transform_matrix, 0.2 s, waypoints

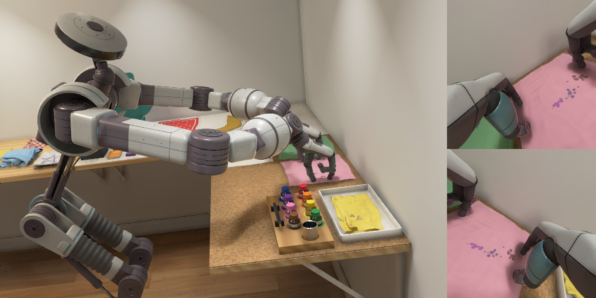R 896 -44 21, 0 0 -100, 100 1 0, 24, tips 21 27 153, 22 89 155, 9 54 93. L 896 160 21, 1 -1 -100, -100 0 -1, 25, tips 21 -26 153, 22 -89 155, 8 -54 93. Base. Camera 589 -1621 759, -3 94 -34, 99 -2 -13
right matrix: -0.009 1.000 0.002 0.896 1.000 0.009 0.005 -0.044 0.005 0.002 -1.000 0.021; gripper: 0.024; thumb: 0.021 0.027 0.153; index: 0.022 0.089 0.155; middle: 0.009 0.054 0.093
left matrix: 0.003 -1.000 0.006 0.896 -1.000 -0.003 -0.010 0.160 0.010 -0.005 -1.000 0.021; gripper: 0.025; thumb: 0.021 -0.026 0.153; index: 0.022 -0.089 0.155; middle: 0.008 -0.054 0.093
base: 0.000 0.000 0.000

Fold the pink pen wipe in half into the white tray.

right matrix: -0.009 1.000 0.000 0.896 1.000 0.009 0.004 -0.044 0.004 0.000 -1.000 0.015; gripper: 0.025; middle: 0.008 0.054 0.093
left matrix: 0.003 -1.000 0.004 0.896 -1.000 -0.003 -0.010 0.160 0.010 -0.004 -1.000 0.017
